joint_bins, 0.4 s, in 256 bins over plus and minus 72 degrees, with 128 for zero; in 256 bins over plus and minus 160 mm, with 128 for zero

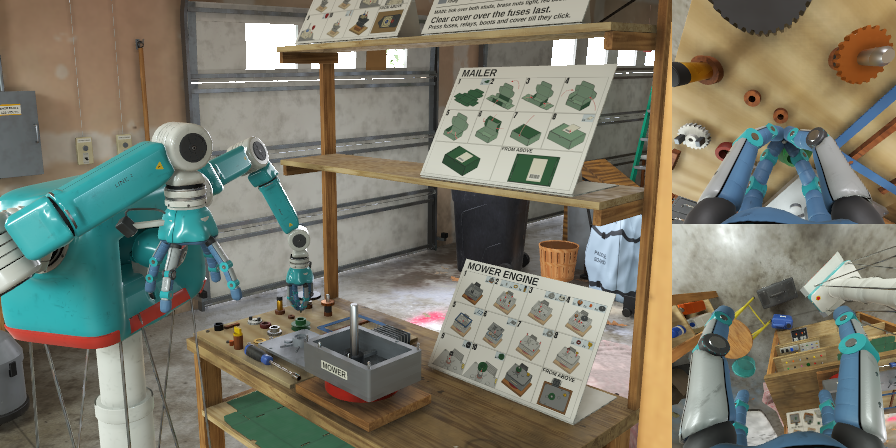R joints 74 75 -39 111 107 -113 -33, 388 -326 444, 0 1 -100, 0 100 1, 126, tips 0 -73 123, 72 0 123, 0 72 123, -72 0 123. L joints 21 105 -87 93 -61 27 25, 161 671 65, 0 0 -100, 65 76 0, 2, tips 0 7 123, 7 0 123, 0 -8 123, -8 0 123. Torso joints 635. Base. Camera 906 -1187 751, -31 93 -21, 95 32 -2

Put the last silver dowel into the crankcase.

128 128 128 128 128 128 128 255 128 128 128 128 128 128 128 128 128 128 128 128 143 129 139 147 93 147 175 0 128 128 128 128 128 128 128 128 128 128 128 128 128 128 128 128
